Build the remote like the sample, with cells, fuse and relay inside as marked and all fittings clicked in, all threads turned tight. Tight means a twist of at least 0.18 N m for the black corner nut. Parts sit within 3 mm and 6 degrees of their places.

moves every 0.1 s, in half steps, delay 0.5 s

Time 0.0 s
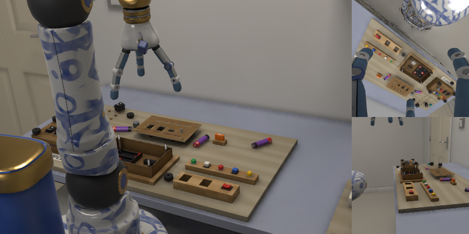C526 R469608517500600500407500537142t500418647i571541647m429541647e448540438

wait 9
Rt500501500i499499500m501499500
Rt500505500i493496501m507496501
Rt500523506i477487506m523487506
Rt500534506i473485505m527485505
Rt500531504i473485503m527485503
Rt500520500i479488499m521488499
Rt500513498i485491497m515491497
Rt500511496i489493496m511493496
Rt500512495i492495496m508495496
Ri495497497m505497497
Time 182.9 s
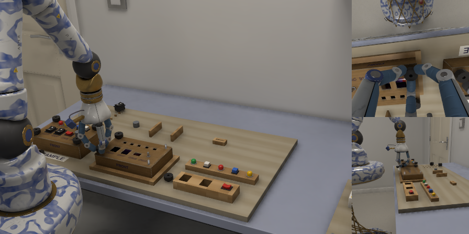C526 R429672559500600500469500595018t500484646i515507646m485511646e401544519

R504500498500610500500
R504500498500612500500
R504500498500610500500e480504513
R503500496500610500500
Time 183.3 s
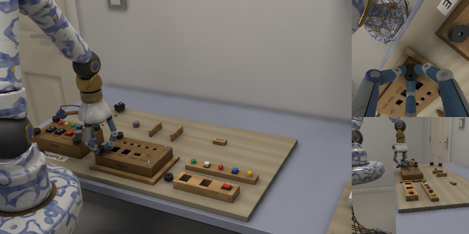C526 R429672559500600500551500586018t500483646i516507646m485510646e398545521

R501500497500612500500
R501500497500612500500
R501500497500610500500
R501500497500610500500
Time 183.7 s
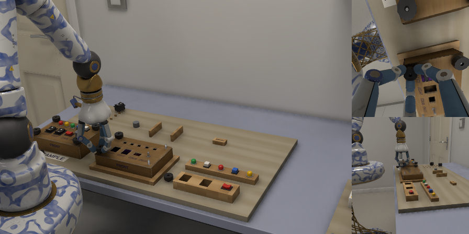C526 R429672560500600500598500520019t500483646i515507646m484509646e396545523

R501500497498610501500e466512525
R501500497498610501500
R499500498499610498500
R499500498500604500500
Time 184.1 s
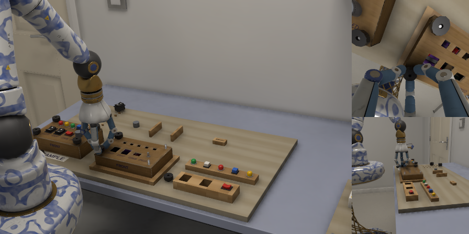C526 R429672560500600500580501440019t500482646i515507646m484508646e391546526

R500500500500564500500
R500500500500522500500
hold
Rt501516492i482492490m518488489
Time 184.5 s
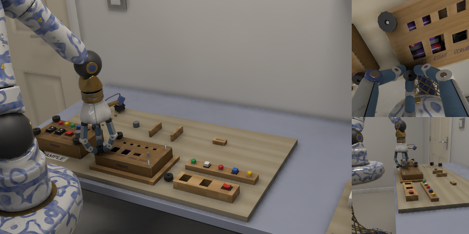C526 R430672559500600500509500400019t500482646i514507646m483508646e385548530

Rt500512494i487493492m514491492
R500500500500506500500t500504498i495497498m505497498
R500500500498510501500t500499500i501500500m500501500
Rt500499500i501501500m499500500
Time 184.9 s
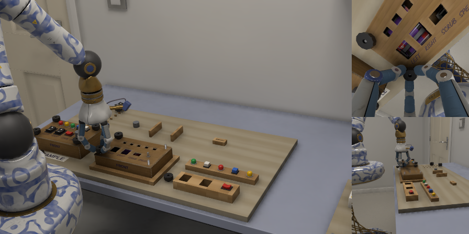C526 R430672559500600501470501405019t500483646i514508646m483508646e380551534

R498498501500494500500t500499500i501501500m498500500
R500494500502454499500t500498500i501501500m498500500
R499492498500412500500t500495500i505503500m496502500
R500494500500392500500t500495500i506504500m498503500
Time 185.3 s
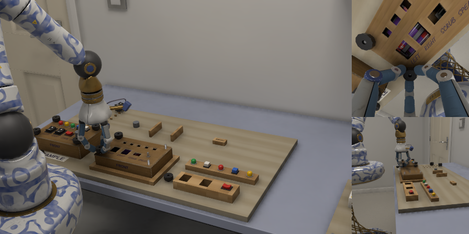C526 R430672559500600500467500406020t500482646i514508646m482508646e380551534

R501496502502388499500i505503500m499503500
R500496500502390499500
R502498499500390500500
R500500500500388500500m500501500
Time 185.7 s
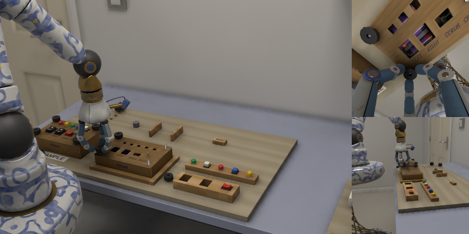C526 R430671559500600500489500401025t500479646i517510646m480509646e381550532

R500500500500388500500
R500498500500390500500
R500498500500390500500
R500500500500388500500
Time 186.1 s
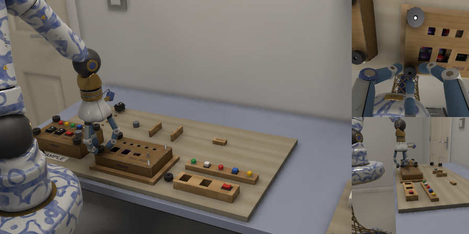C526 R430671559500600500559500419034t500475646i522513646m478512646e388546526

R502500499500388500500
R502500499500388500500
R500500500500390500500
R500500500500390500500
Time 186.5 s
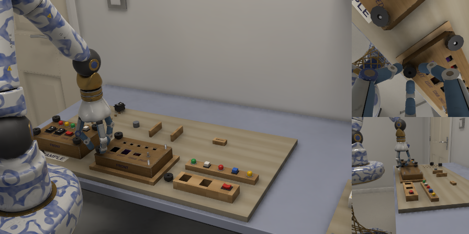C526 R430670559500600500600500501034t500475646i522513646m478513646e394545522

R500500500500388500500
R500498500500388500500
R500498500500388500500
R500500500500388500500
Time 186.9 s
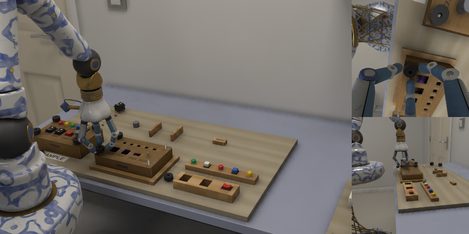C526 R430671559500600500565500576034t500475646i522513646m478513646e397544520

R500500500500390500500
R500500500500390500500e502500499
R500500500500388500500
R500500500500388500500
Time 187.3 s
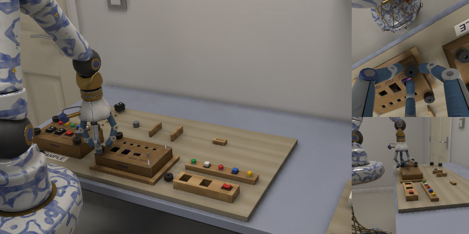C526 R430670559500600500486500599034t500475646i522513646m478513646e400544518

R500500500500388500500
R500502500500388500500
R500504500500388500500
R500506500502388499500
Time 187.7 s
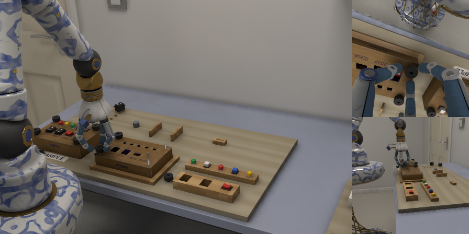C526 R430671559500600500417500556034t500475646i522513646m478513646e401544518

R500506500502396499500
R500504500500436500500
R500502500500478500500
hold
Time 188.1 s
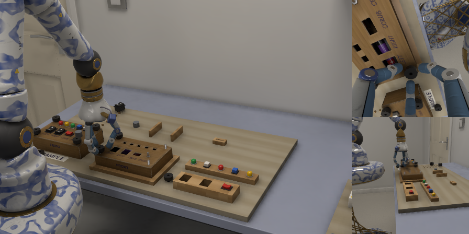C526 R430671559499600500403499474034t500475646i522513646m478513646e403544517

hold
Rt500502500i499499500m502499500
Rt500505500i497498500m504498500
R499498498
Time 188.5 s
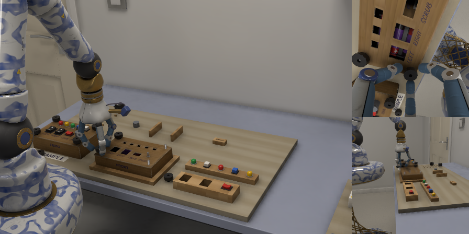C526 R430672560500600500435500424034t500475646i522513646m478513646e405544517

Rt500505500i497498500m504497500
Rt500505500i497498500m504497500
Rt500505500i497498500m504497500
Rt500499500i496498501m500500499
Ri496498500m500500499
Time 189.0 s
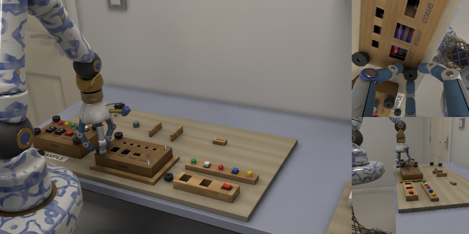C526 R430672560500600500436500424031t500477646i521512646m480512647e405544517

Rt500502499i499500500m502499499
Rt500509497i493496496m510494496
Rt500512496i489494494m514492494
Rt500512495i487492493m515491493
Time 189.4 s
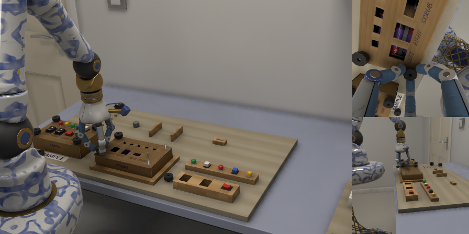C526 R429672559500600500435500424023t500482647i518510646m483510647e405544517

R500500500500508500500t500512494i486492492m515491492
R500500500500546500500
R500500500500588500500m515490492
R500500500500608500500t500512494m516489491
R500500500500610500500t500514494i483491491m518488490
R500500500500610500500t500515493i481490489m520487488
R500500500500610500500t500516492i480490488m520486487e486502512
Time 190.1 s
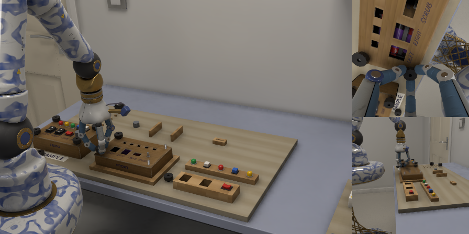C526 R429672559500600500434500425019t500483647i515509646m484510647e405544517

R500502500498612501500
R501500502498612501500
R501500502500610500500
R500502500500610500500
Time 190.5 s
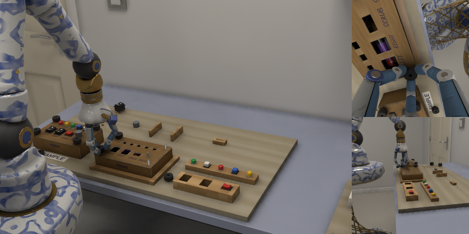C526 R429672559500600500401500490019t500484646i516509646m485510646e403544518

R500500500500612500500
R502500499500610500500
R502500499500610500500i480491488
R502500499500610500500
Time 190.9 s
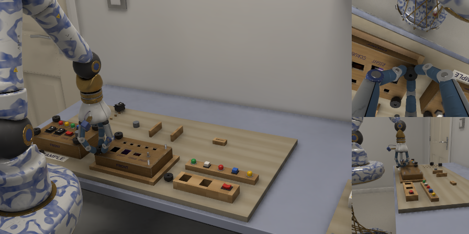C526 R429672559500600500419500559019t500484646i516509646m485510646e401544520

R502502499500610500500i480492489m519485487e482504512
R502502499500612500500
R502500499500612500500
R502500499500610500500
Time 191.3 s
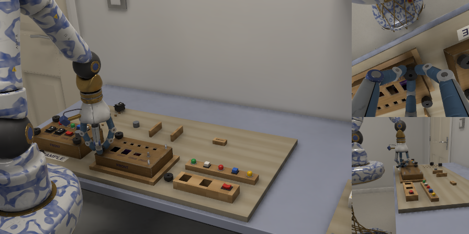C526 R429672559500600500490500600018t500484646i516509646m485510646e399544521

R501502497500610500500
R501502497500610500500
R501500497500610500500e472508519
R501500497500612500500
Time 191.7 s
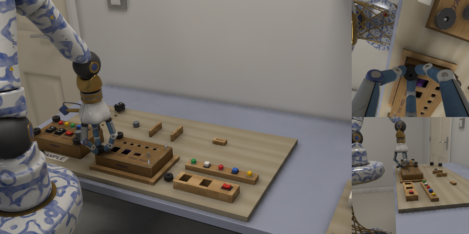C526 R429672560500600500575500566019t500484646i516509646m485510646e395545523

R501502497500612500500
R501502497498610501500
R501502497498610501500
R499502498500610500500
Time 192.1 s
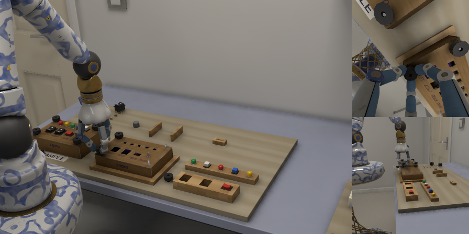C526 R429672560500600500599500489019t500484646i516509646m485510646e392546526

R499500498499612498500
R499502498498604501500e453528534
R499502498500564500500
R499500498500522500500
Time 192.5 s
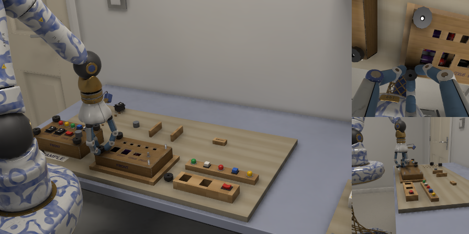C526 R429672560500600500558500418019t500483646i515509646m485510646e385548530

hold
hold
R500500500500504500500t500509496i490496495m510493494
R500500500500510500500t500499500i499500500m501500500
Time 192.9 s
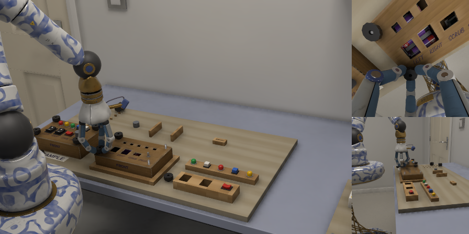C526 R430672559500600500480500402018t500484646i515509646m485510646e376553537

Ri501500500m499500500
R499498498498494501500t500498500i501501500m499500500
R499494498498454501500t500498500i501501500m498500500
R500490500500412500500t500498500i502502500m498501500
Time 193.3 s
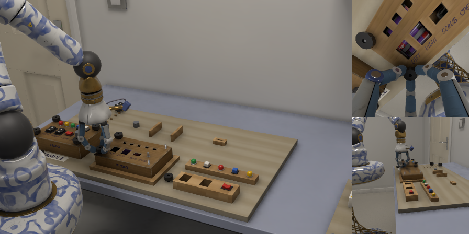C526 R430672559500600500470500405019t500483646i515509646m485510646e375554537

R500492500502392499500t500494500i505503500m496502500
R500494500502388499500t500494499i504502500m496502500
R500496500500388500500t500496499
R500498500500388500500t500499500
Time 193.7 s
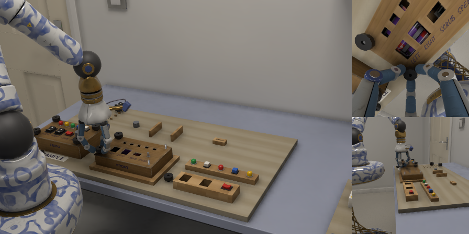C526 R430672559500600500466500406022t500482647i517509646m483511647e374554538

R501500502500390500500
R500500500500390500500
R500500500500390500500
R502500499500388500500
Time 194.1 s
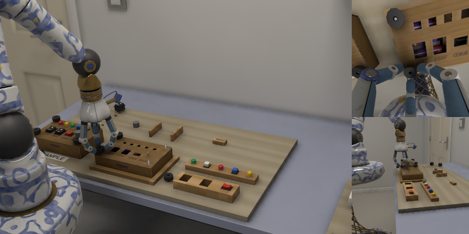C526 R429671559500600500541500409032t500475647i521512646m480512647e382548530

R502500499500388500500
R500498500500390500500
R500498500500390500500
R500500500500390500500
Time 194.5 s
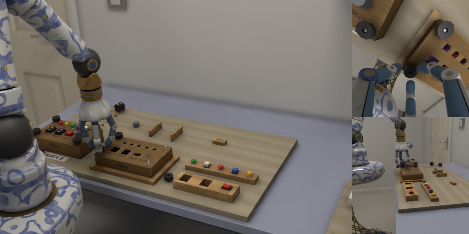C526 R429671559500600500595500470034t500474647i522513646m478513647e390546525

R500500500500390500500
R500500500500388500500e508498498
R500500500500388500500
R500500500498388501500
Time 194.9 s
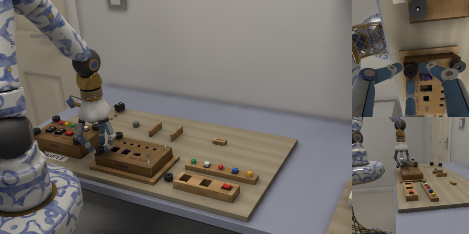C526 R430670559500600500586500552034t500474647i522513646m478513647e395545521

R500500500498390501500
R500500500500388500500
R500500500502388499500
R500498500500388500500
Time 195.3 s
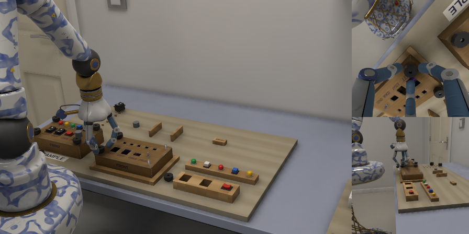C526 R430670559500600500518500598034t500474647i522513646m478513647e397544520

R500498500500390500500
R500500500500390500500
R499502498500388500500
R500506500500388500500
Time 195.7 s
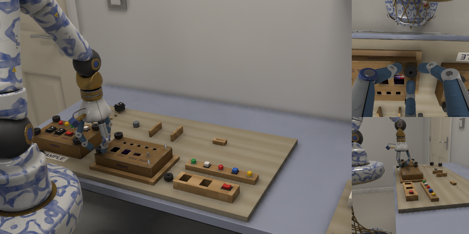C526 R429671559500600500447500585034t500474647i522513646m478513647e400544519

R500508500500388500500
R500506500500396500500
R502502499500436500500
R500500500500478500500
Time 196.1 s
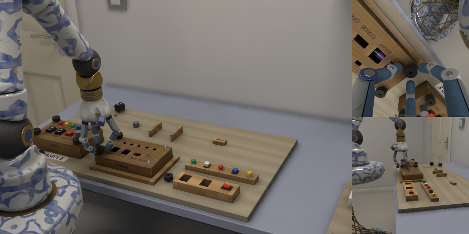C526 R429670559500600500400500506034t500474647i522513646m478513647e402544517

hold
R500500500
Rt500503500i498499500m502498500
Rt500505500i496498500m504497500
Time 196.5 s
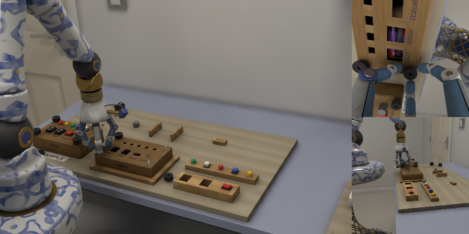C526 R429672559500600500428500430034t500474647i522513646m478513647e404544518

Rt500505500
Rt500505500i496498500m504497500
Rt500505500i496498500m504497500
Rt500505500i496498500m505497500
Rt500500499i496497500m500500499
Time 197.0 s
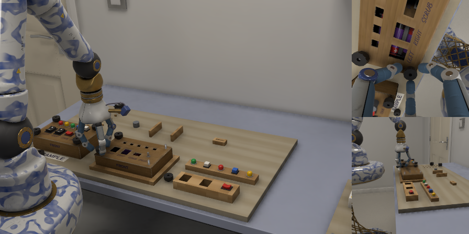C526 R429672559500600500436500423034t500475647i521512646m479513647e404544518

Rt500504498i496497498m505497497
Rt500511495i489493494m513493493
Rt500514494i486492492m517491492
R500500500500508500500m516491492
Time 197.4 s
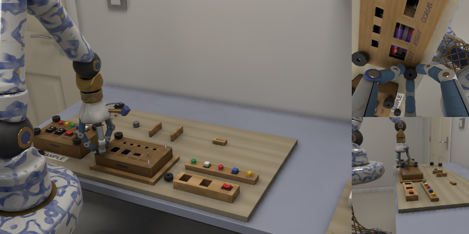C526 R429672559500600500435500424023t500481647i517510646m482510647e404544518

R499500498502546499500
R499500498502588499500
R500500500500608500500i485492491e487502509
R500500500499610503500t500514493i483491490m517490490
R500500500501610502500t500516493i481490489m519488489
R500500500500610500500t500516492i480490488m520488488
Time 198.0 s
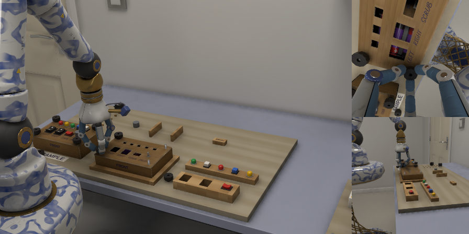C526 R429672559500600500434500425019t500483646i515509646m484509646e404544518

R500500500500610500500
R500500500500612500500i480489488
R500500500498612501500
R500500500498610501500
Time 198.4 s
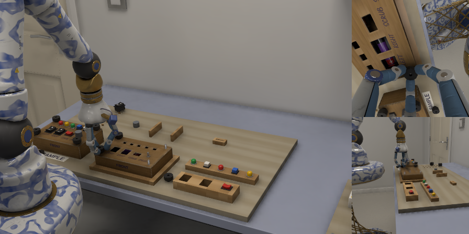C526 R429672559500600500401500490019t500483646i515508646m485509646e402544519

R500500500500610500500e482502509
R500500500500610500500
R500500500500610500500
R500500500500610500500
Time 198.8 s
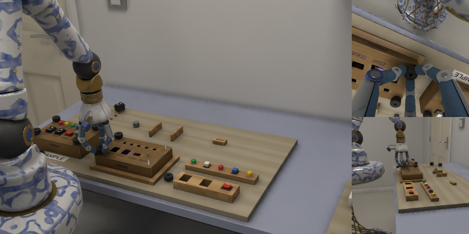C526 R429672559500600501426500567018t500483646i515509646m485509646e400544520

R500500500500610500500
R501500502500612500500
R503500501500612500500e479504516
R502500499500610500500
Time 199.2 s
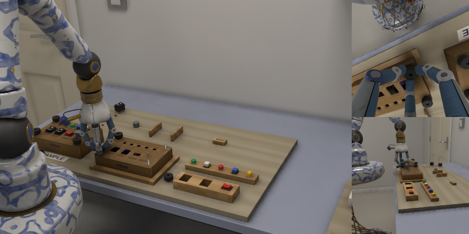C526 R429672559500600500500500600018t500483646i515509646m485508646e397545522

R500500500500610500500
R500500500500610500500
R502500499500610500500e468510521
R502500499500610500500m519489489
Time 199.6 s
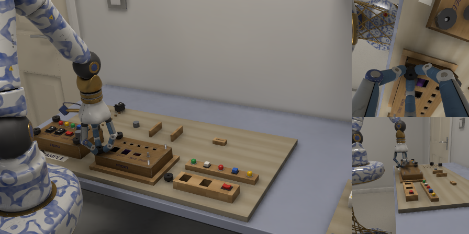C526 R429672559500600500575500566018t500483646i515509646m485508646e395545524

R499500498500610500500
R499500498500612500500
R501502497498610501500
R502500499498610501500
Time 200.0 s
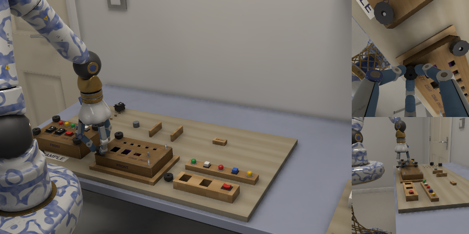C526 R429672559500600500599500489018t500483646i515509646m485508646e390546527

R502500499500610500500
R500502500500604500500e453534534
R500500500500564500500
hold
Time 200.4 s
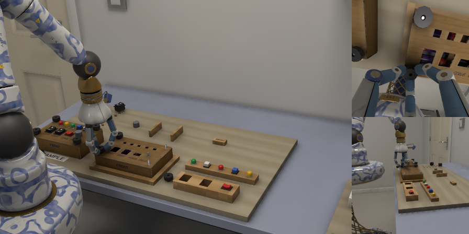C526 R429672559500600500558501418018t500483646i515508646m485508646e382549532

Rt500514493i483490489m516491491
R501500497t500511495i486492492m514493493
R501500497498502501500t500509496i489494494m510495495
R499500498498506501500t500503499i496498499m504498499
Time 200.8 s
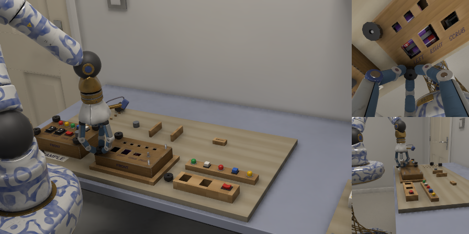C526 R429672559500600501480501402018t500483646i515509646m484508646e373555539

R500500500499510498500t500500499i500501500m499500500
Rt500499500i501501500m499500500
R500498500500494500500t500499500i501501500m499500500
R502496499500456500500t500498500i501501500m498501500
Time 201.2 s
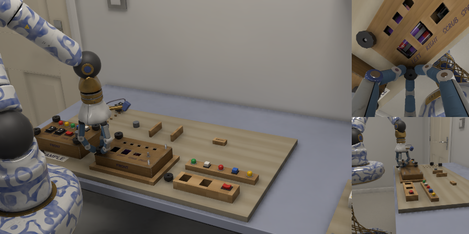C526 R429672560500600501471501404019t500483646i515509646m484508646e371556540

R501492497500416500500t500495500i504503500m495503500
R499492498500396500500t500495500i505503500m495504499
R500496500500392500500i504502500m497503500
R501498502500392500500
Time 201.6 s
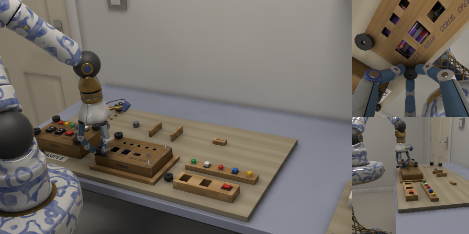C526 R429672559500600500466500406022t500481647i517509647m483509647e370557541

R501498502500392500500
R500498500500392500500
R500500500500392500500
R500500500500394500500
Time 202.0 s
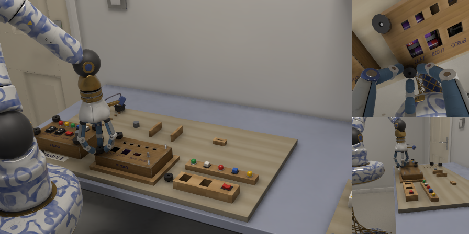C526 R429671559500600500519500402031t500476647i520512647m479511647e376552535

R500500500500394500500
R500500500501394502500
R500498500501392502500e518494491
R500498500500392500500
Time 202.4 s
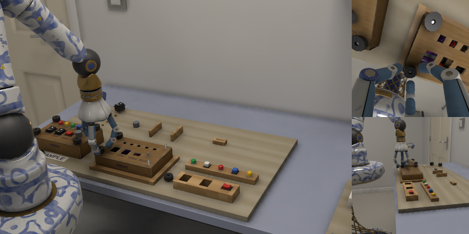C526 R429671559500600500585500447035t500475647i522513647m478513647e385547528

R500500500500392500500
R502500499500392500500
R502500499500394500500
R499500498500394500500
